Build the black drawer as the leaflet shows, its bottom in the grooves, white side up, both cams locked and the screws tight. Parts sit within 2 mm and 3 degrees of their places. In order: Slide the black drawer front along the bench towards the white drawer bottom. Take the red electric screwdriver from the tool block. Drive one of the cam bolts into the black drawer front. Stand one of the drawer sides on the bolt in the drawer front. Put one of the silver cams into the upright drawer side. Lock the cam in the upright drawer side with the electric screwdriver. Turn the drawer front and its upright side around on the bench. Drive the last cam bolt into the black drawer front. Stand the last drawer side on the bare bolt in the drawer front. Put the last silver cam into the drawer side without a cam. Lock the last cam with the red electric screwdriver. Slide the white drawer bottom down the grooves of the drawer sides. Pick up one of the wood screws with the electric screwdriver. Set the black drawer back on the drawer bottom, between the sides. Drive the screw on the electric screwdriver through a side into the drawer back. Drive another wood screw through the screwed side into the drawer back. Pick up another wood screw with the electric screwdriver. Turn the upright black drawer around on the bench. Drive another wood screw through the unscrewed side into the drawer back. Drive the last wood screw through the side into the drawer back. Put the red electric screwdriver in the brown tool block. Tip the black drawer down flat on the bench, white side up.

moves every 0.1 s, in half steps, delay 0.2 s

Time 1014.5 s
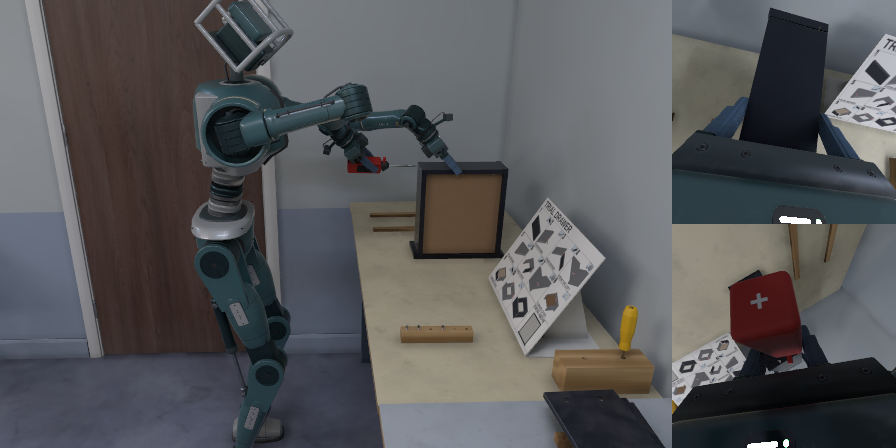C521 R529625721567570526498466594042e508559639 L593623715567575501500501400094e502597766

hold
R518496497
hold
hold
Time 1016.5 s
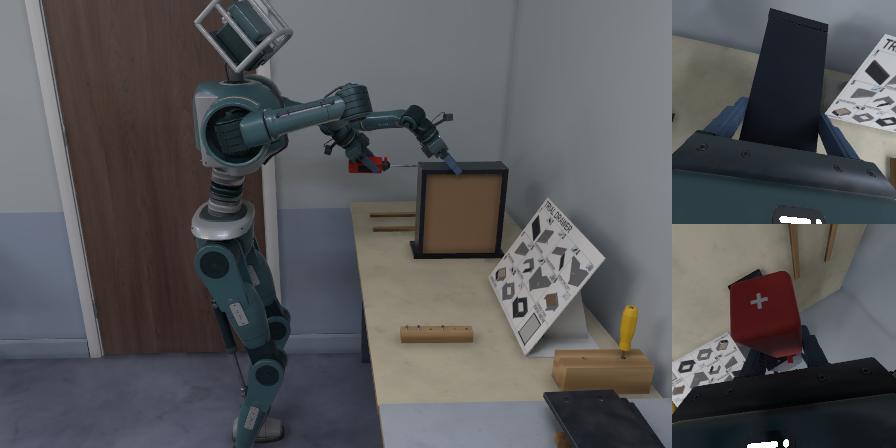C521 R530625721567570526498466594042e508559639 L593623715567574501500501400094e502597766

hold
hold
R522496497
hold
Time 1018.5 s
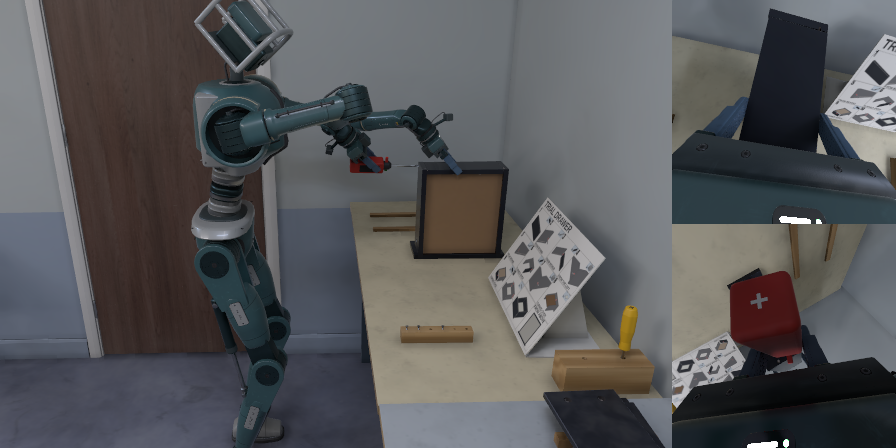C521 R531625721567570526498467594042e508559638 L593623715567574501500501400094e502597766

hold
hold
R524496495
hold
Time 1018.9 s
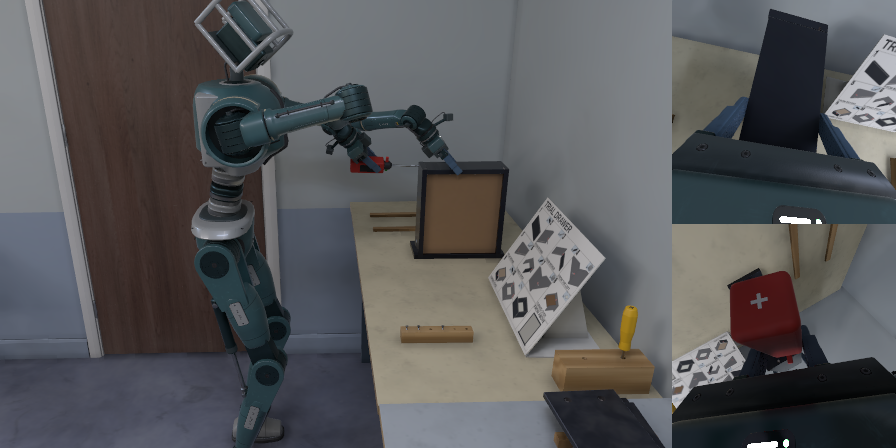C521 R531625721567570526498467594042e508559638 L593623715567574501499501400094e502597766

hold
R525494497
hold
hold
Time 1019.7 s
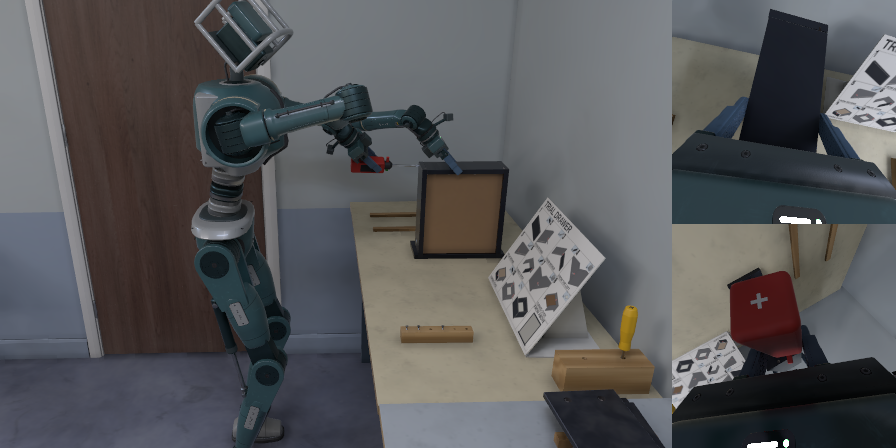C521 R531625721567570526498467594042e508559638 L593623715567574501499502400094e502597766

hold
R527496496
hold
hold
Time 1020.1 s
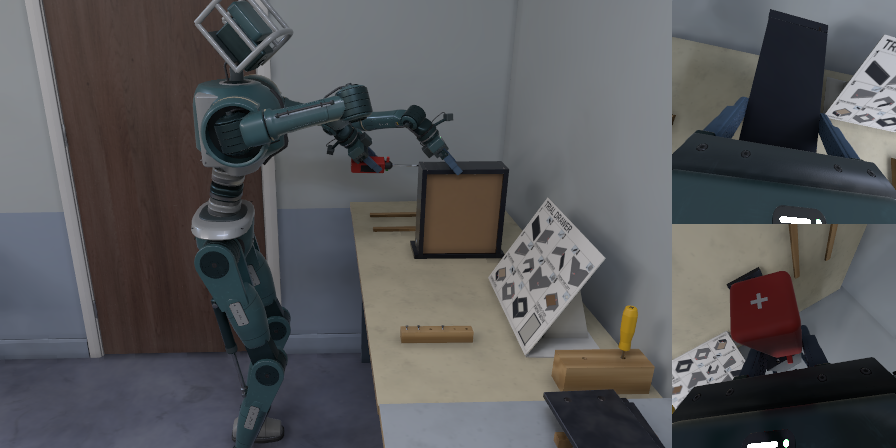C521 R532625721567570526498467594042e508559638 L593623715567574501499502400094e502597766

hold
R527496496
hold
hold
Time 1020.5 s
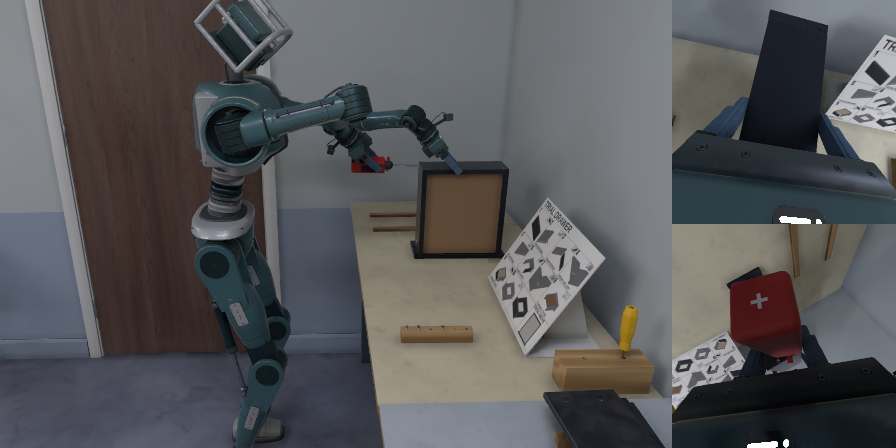C521 R532625721567570526498467594042e508559638 L593623715567574501499502400094e502597766

R527496496
hold
R527496496
hold
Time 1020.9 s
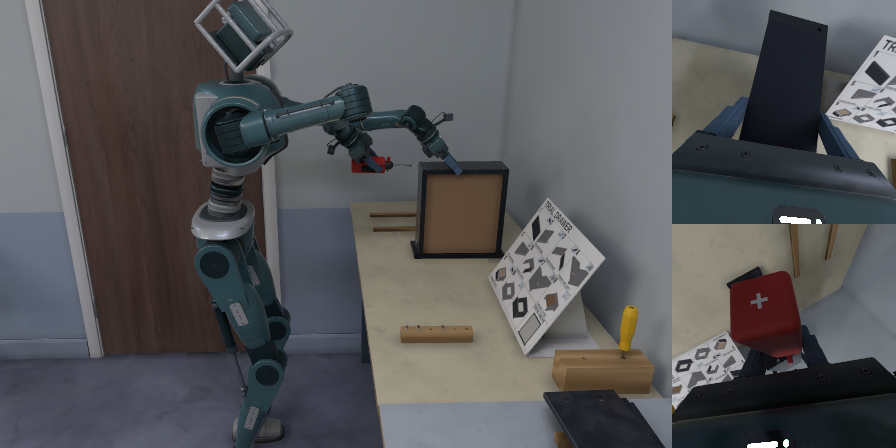C521 R532625721567570526498467594042e508559638 L593623715568574501499502400094e502597766

R527496496
R527496496
R528496498
hold
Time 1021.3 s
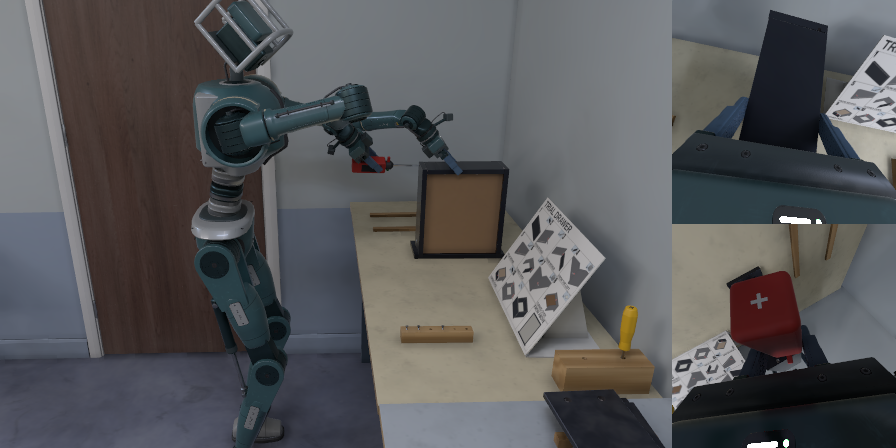C521 R532625721567570526498467594042e508559638 L594623715568574501499502400094e502597766

R528496495
R528496495
hold
hold
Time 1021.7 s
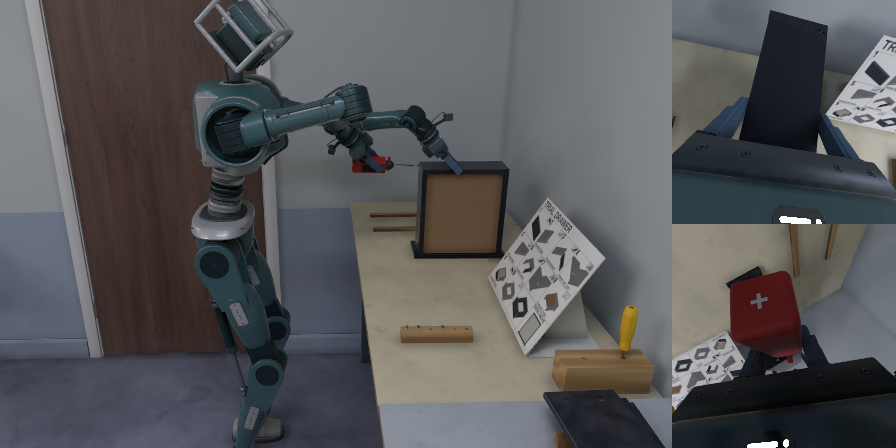C521 R533625722567570526498467594042e508559638 L594623715568573501499502400094e502597766

hold
R529496496
hold
hold
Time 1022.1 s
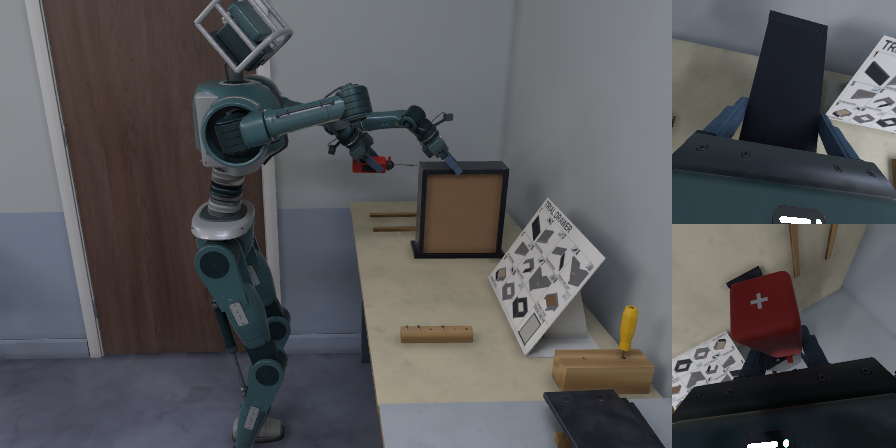C521 R533625722567570526498467594042e508559638 L594623715568573501499502400094e502597766

hold
hold
hold
R528496495
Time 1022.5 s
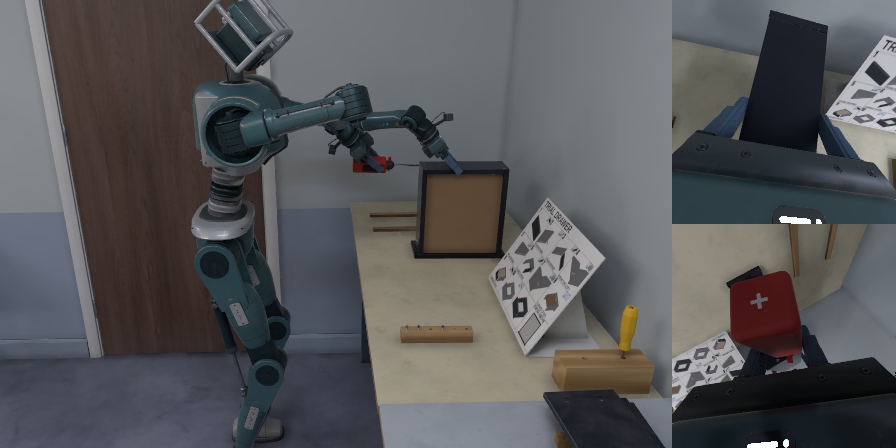C521 R533625722567570526498467594042e508559638 L594623715568573501499502400094e502597766

R531496495
R533496494
R534496496
R535496495
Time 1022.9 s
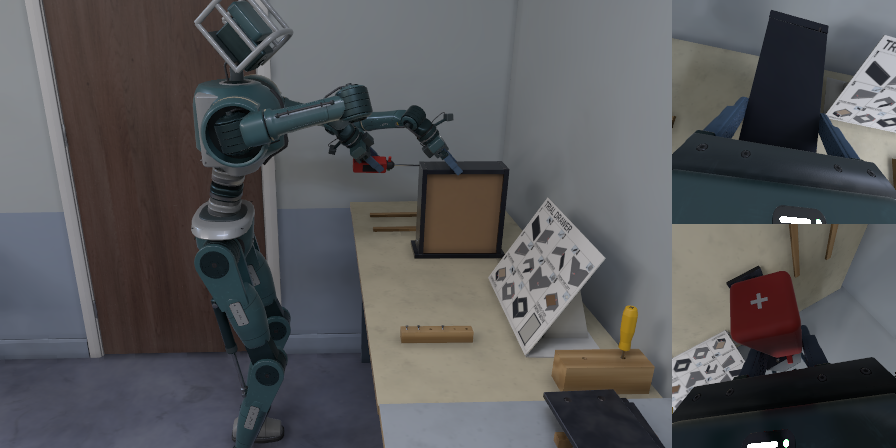C521 R533625722567570526497468595042e508559638 L594623716568574501499502400094e502597766

R535496495
R537496493
R538496495
R540496494
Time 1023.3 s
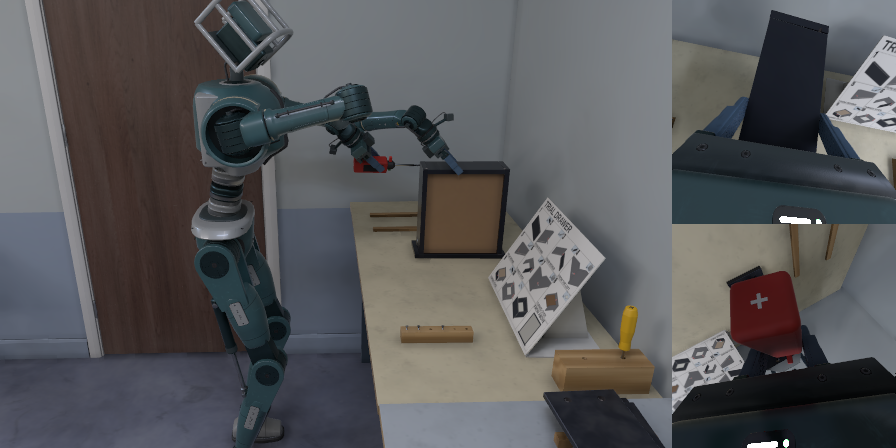C521 R534625722566570526497468595042e508559638 L594623716568573501499502400094e502597766

R541496493
R541496493
R544496493
hold
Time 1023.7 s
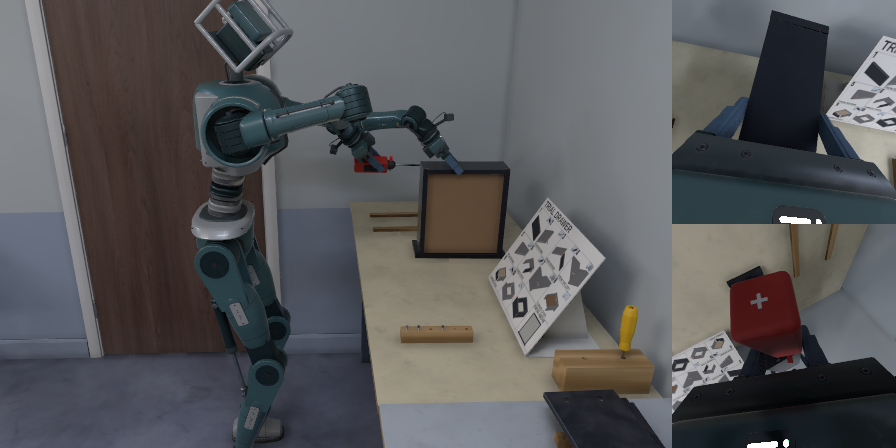C521 R534625722566570526496468595042e508559638 L594623716568573500498502400094e502597766

hold
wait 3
R529496492
R516496491
R501496492e500498503
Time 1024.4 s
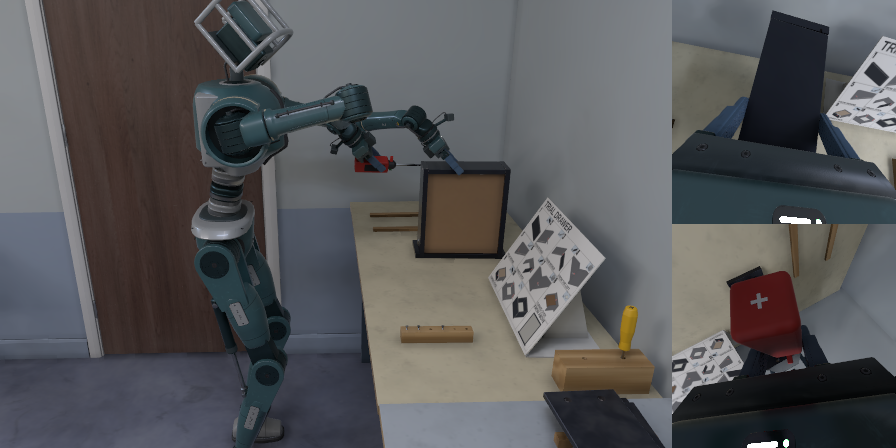C521 R534625722566570527496468595042e508559638 L595623716568573500498502400094e502597766

R493496493e499498506
R484496494e497494510
R475496496e497496510
R453494496
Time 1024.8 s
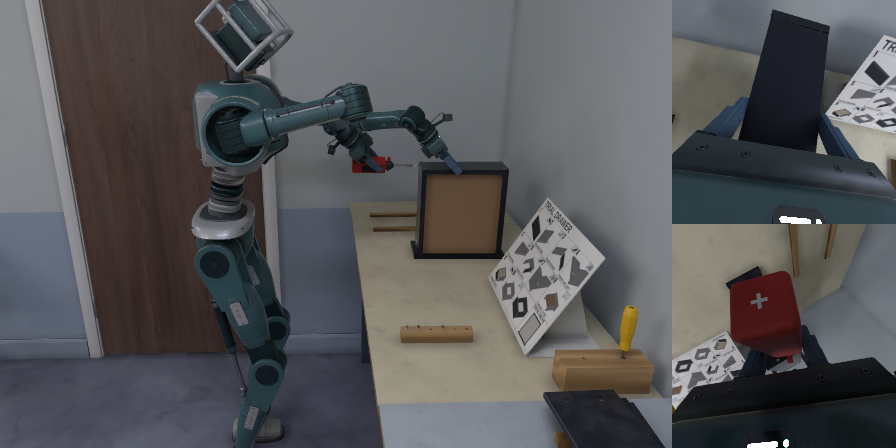C521 R532625721567569526498466594042e508559638 L592623715567574502501502400094e502597766

R438492495500502500500
R457476484503508508500
R487458468507516517500
R515444455512520524500
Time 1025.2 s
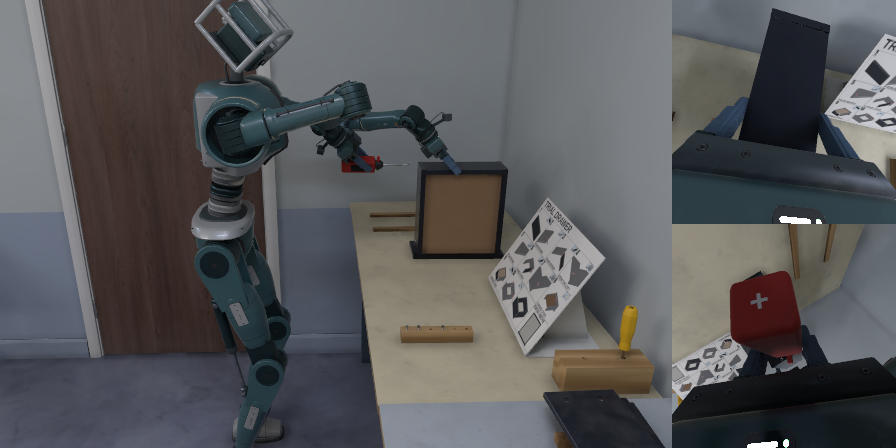C521 R522623719568569525502465594042e507557640 L592623715567574502501501400094e502597766

R528440453514522527500
R531442454514524527500
R530446452513524525500
R527452452515524524500
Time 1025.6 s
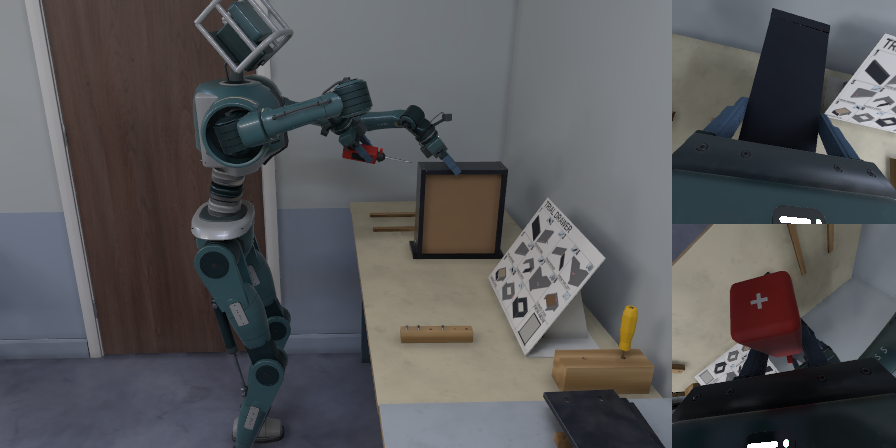C521 R527611710558579521524459588042e507553625 L592623715567574501501501400094e502597766

R525456453515524524500
R524462454516524523500
R523466452515524521500
R521470451515524521500
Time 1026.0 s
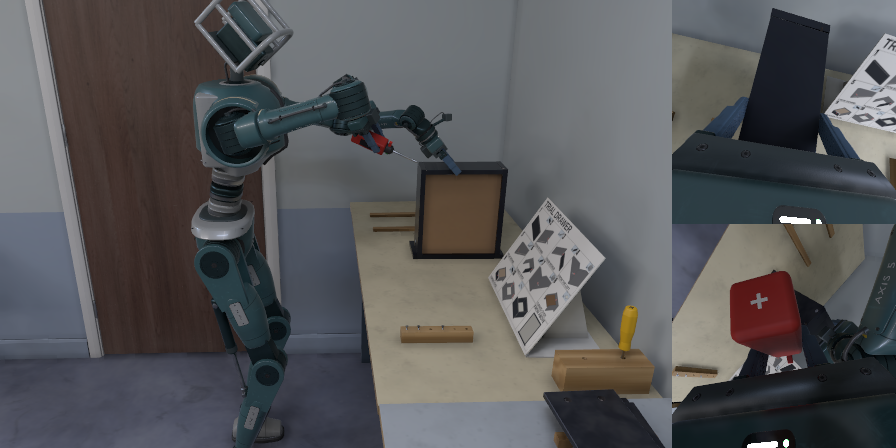C521 R532602699547586521546456577042e505553613 L592623715567574501501501400094e502597766

R520472452517524520500e485502452
R519476450517526520500e484502453
R519478450518526519500e484508453
R517484448518526519500e483514451
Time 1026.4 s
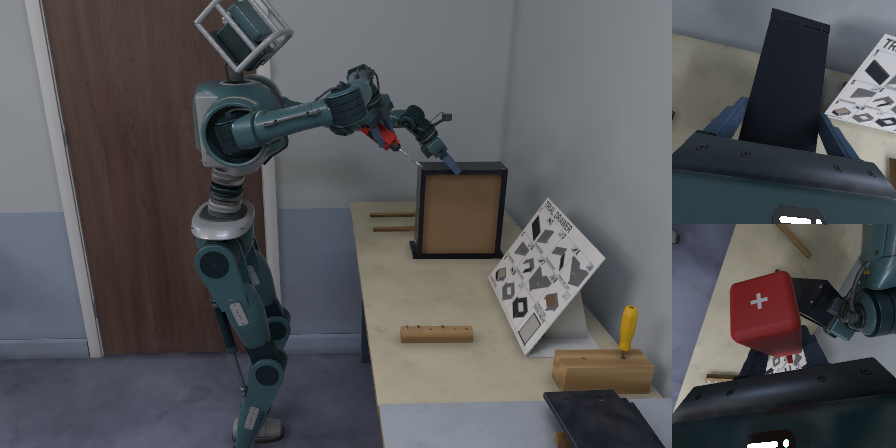C521 R537596689537590524566456561042e502554602 L592623715567574501501501400094e502597766

R517486448518526519500e481514452
R516490447518528519500e479516453
R515494448519528516500e478518455
R515498445518528515500e474516452
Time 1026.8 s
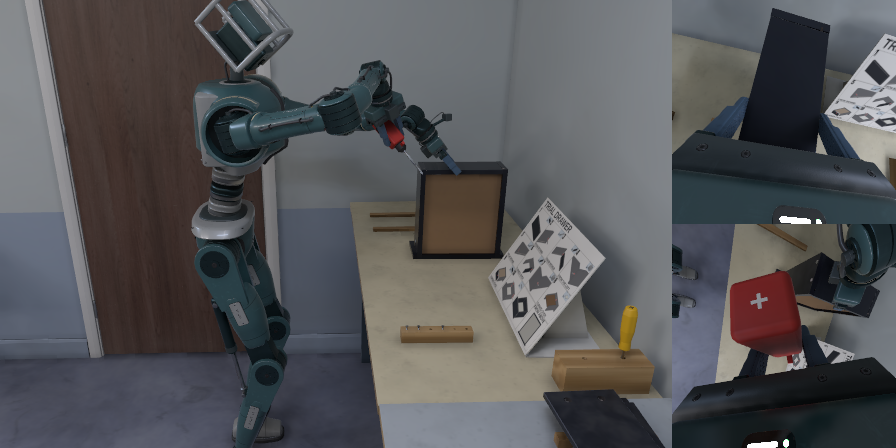C521 R540594677530591530582460541042e498557592 L592623715567574501501501400094e502597766

R514500444518528515500
R515504441518528515500
R513508439519528513500
R515512438518530512500
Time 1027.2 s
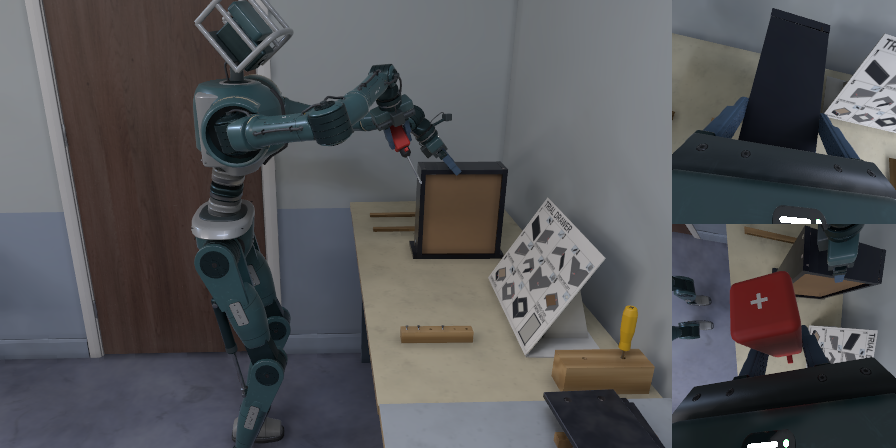C521 R543595665527589536592465517042e492562582 L592623715567574501501501400094e502597766

R513516435518532512500
R511518436519530509500
R510520434519530509500
R510524431517532507500
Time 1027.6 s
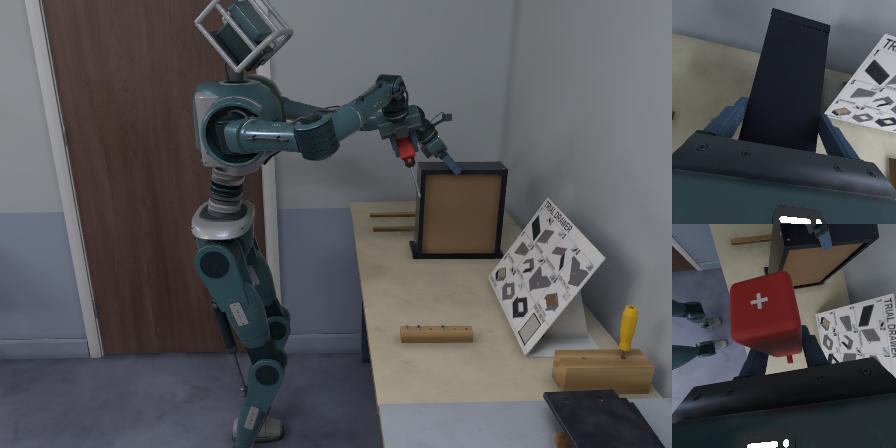C521 R546598652528586542596473491042e484567572 L592623715567574501501501400094e502597766

R510528427516532508500e447516459
R507532424516532506500
R507534424516532506500
R505540421516532506500
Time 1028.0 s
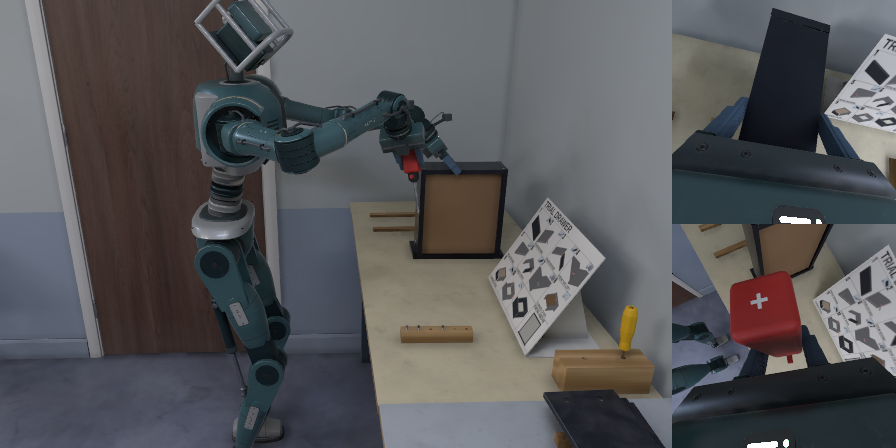C521 R548604636534582545592480466042e473572563 L592623715567574501501501400094e502597766

R504540419515532504500
R502544416514534502500
R499548412514536502500
R495550410513534501500
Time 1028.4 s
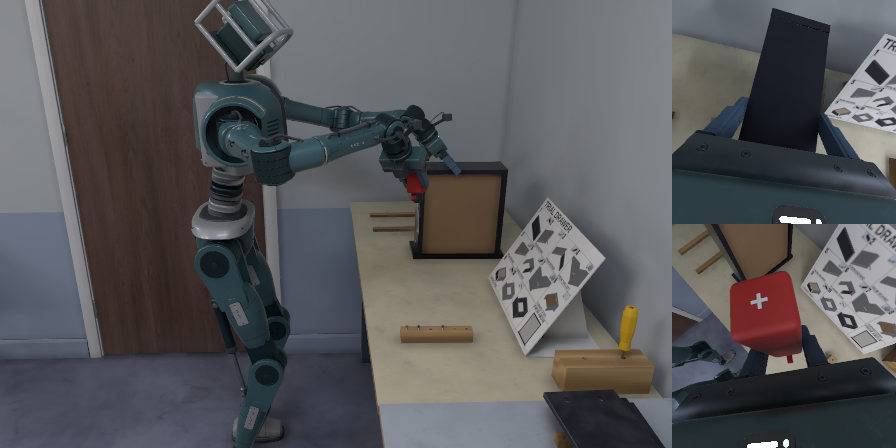C521 R549614619543578545581489443042e460576557 L592623715567574501501501400094e502597766

R494552409512534499500
R491554408512534499500
R490556406512534499500
R487556409510532498500
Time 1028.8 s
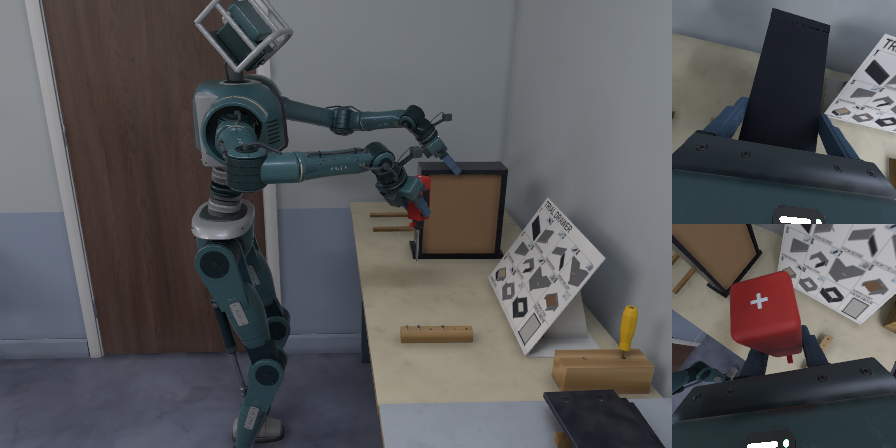C521 R548625599553574540564495423042e447578554 L592623715567574501501501400094e502597766

R484558408509532496500
R481558411508532497500
R481552418506530498500
R489532446503518498500
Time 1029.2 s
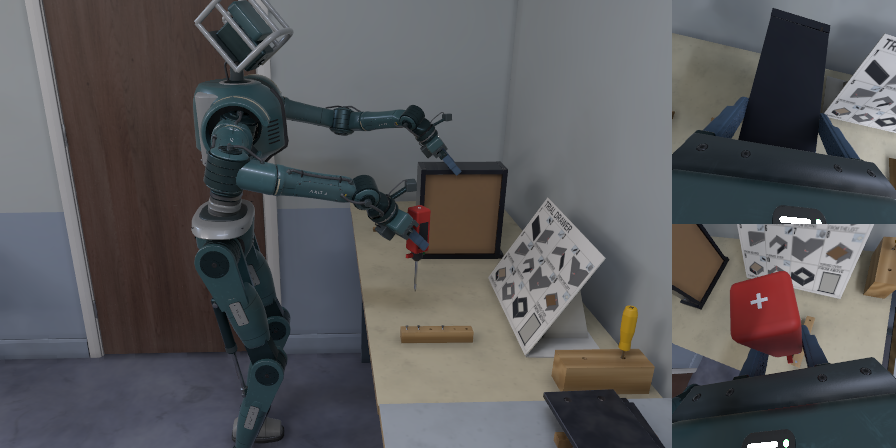C521 R545638580563571531544500410042e439577552 L592623715567574501501501400094e502597766

R495510479502508499500
R499500498
hold
hold
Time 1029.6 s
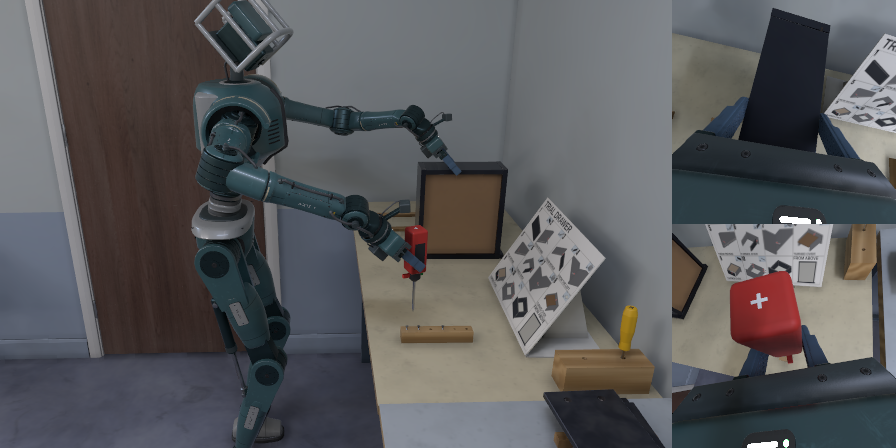C521 R543643572566570526536501407042e437577552 L592623715567574501501501400094e502597766

hold
hold
R500496503
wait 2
R500498503
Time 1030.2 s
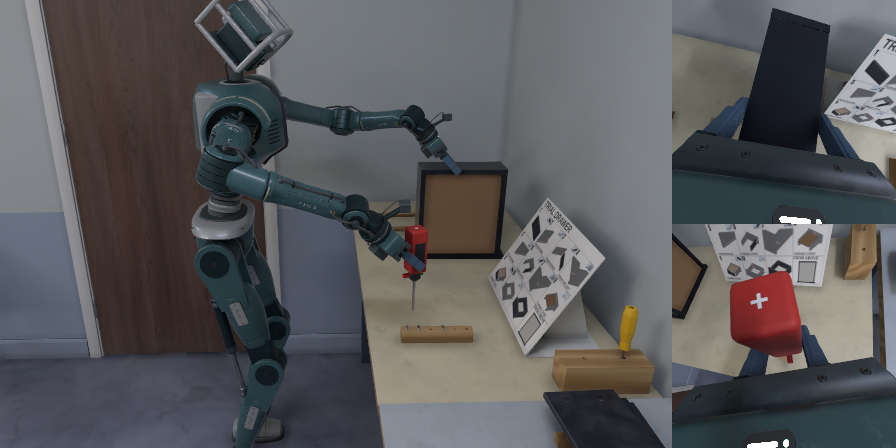C521 R543643573566570527536501407042e437577552 L592623715567574501501501400094e502597766

hold
R505500504
R531508512
R562518525
R576524532
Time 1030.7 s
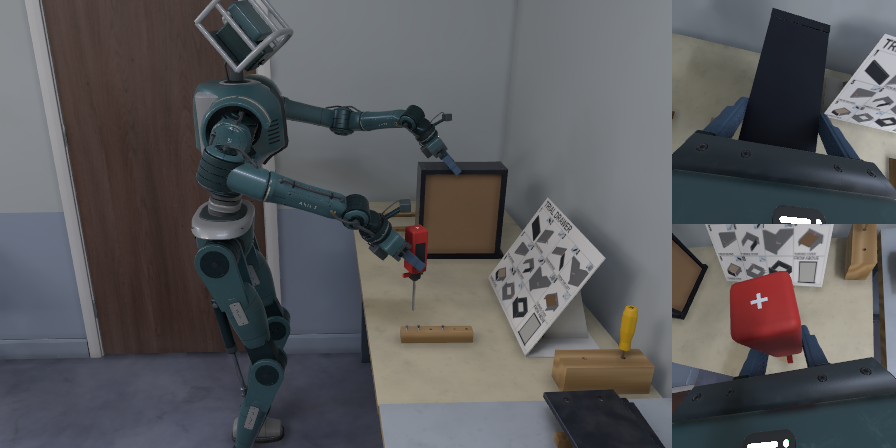C521 R544643573566570527536501407042e440578552 L592623715567574501501501400094e502597766

R572526530e578518516
R554530521
R530532511
R510526503
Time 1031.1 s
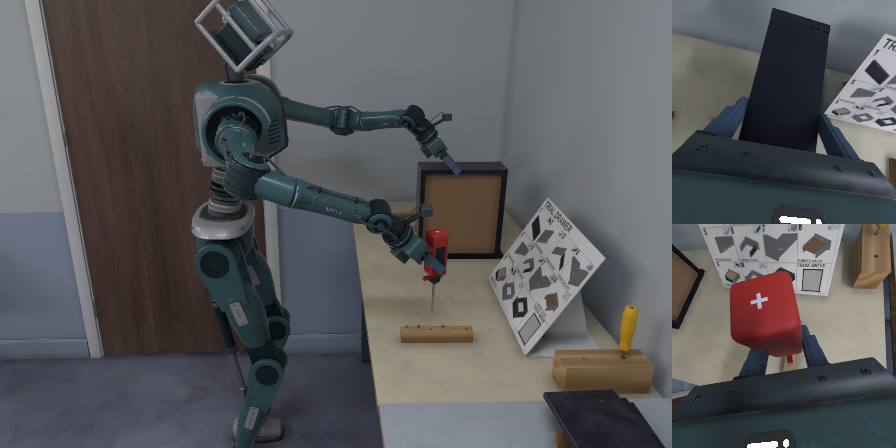C521 R560649580566570527536501407042e455582556 L592623715567574501501501400094e502597766

R503512500
hold
hold
hold
